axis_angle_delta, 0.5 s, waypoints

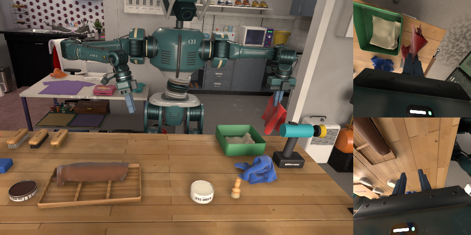R 433 -193 202, 17 26 -95, -98 0 -18, 32. L 347 445 221, -1 3 -100, -8 100 3, 3. Base. Camera 1352 -60 604, -90 5 -43, 3 100 6

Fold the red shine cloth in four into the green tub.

right position: 0.0 0.0 0.0
left position: -0.1 0.1 -2.1; rotation: 0.97 0.15 0.18 2.2; gripper: 0.5
base: 0.0 0.0 0.0
